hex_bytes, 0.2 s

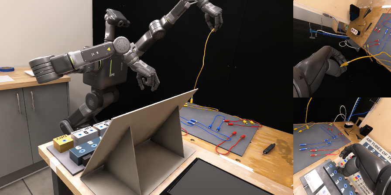R 23 216 801, 12 97 22, 98 -7 -21, 34, tips 15 22 124, 23 71 125, 6 71 125, -10 40 67, -21 39 60. L 383 -90 1090, 41 85 34, -63 0 77, 9, tips 15 -34 124, 24 -57 126, 6 -58 125, -10 -42 56, -22 -42 51. Base. Camera 1292, 3 32 95, 100 -8 0

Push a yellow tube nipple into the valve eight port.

96A97E9157537E2668A4B8008008008008008008008008008008008008008008007F28137E2800800800FFF800800800800800800800800800800800800800800800800800800
